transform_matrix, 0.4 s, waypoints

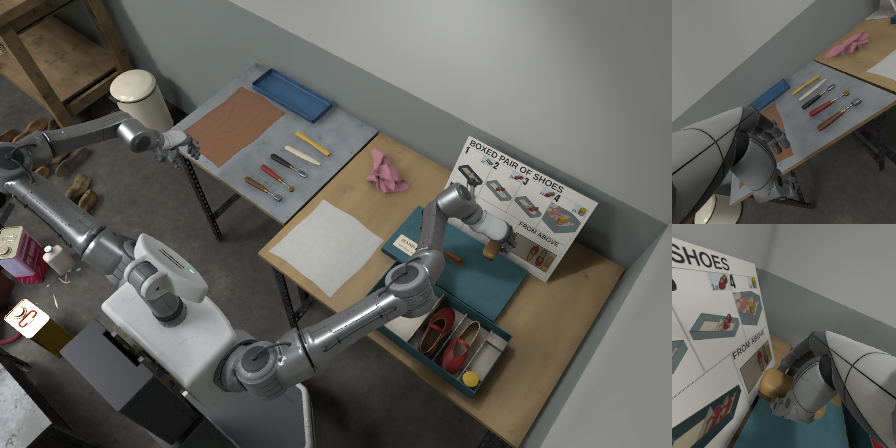R 853 -450 137, 27 -15 -95, 5 -99 16, 35, tips 14 25 134, 25 76 135, 7 75 135, -11 75 131. L 470 493 194, 0 0 -100, -100 0 0, 45, tips 14 -20 134, 25 -81 135, 6 -81 135, -11 -82 131. Base. Camera -52 -624 1493, 40 37 -84, 62 -78 -4
right matrix: 0.962 0.047 0.267 0.853 0.088 -0.985 -0.147 -0.450 0.257 0.165 -0.952 0.137; gripper: 0.035; thumb: 0.014 0.025 0.134; index: 0.025 0.076 0.135; middle: 0.007 0.075 0.135; ring: -0.011 0.075 0.131
left matrix: 0.000 -1.000 0.005 0.470 -1.000 0.000 -0.002 0.493 0.002 -0.005 -1.000 0.194; gripper: 0.045; thumb: 0.014 -0.020 0.134; index: 0.025 -0.081 0.135; middle: 0.006 -0.081 0.135; ring: -0.011 -0.082 0.131
base: 0.000 0.000 0.000

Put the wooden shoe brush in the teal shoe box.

right matrix: 0.965 -0.004 0.261 0.714 0.080 -0.948 -0.309 -0.519 0.249 0.319 -0.915 0.127; gripper: 0.020; thumb: 0.016 0.052 0.126; index: 0.024 0.063 0.132; middle: 0.006 0.069 0.133; ring: -0.012 0.071 0.131
left matrix: 0.000 -1.000 0.006 0.469 -1.000 0.000 -0.002 0.492 0.002 -0.006 -1.000 0.195; gripper: 0.046; thumb: 0.014 -0.019 0.134; index: 0.025 -0.082 0.135
